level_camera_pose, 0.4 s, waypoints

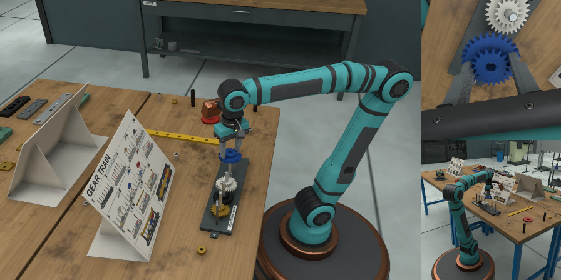R 69 816 1021, -1 100 0, -87 -1 -50, 48. Base. Camera 1818, 0 60 80, 100 0 0
R517704505499600500413499450048 B500500500

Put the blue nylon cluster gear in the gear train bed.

R517708505500600500413500450040
